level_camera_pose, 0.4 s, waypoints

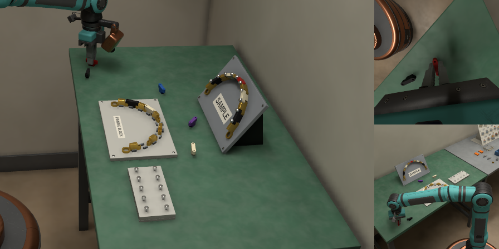R -244 1005 1950, 0 100 0, 31 0 95, 10. Camera 1027, 5 54 84, 100 -9 0
R439751737500600500531500595010

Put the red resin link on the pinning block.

R440746736500600500528500596000
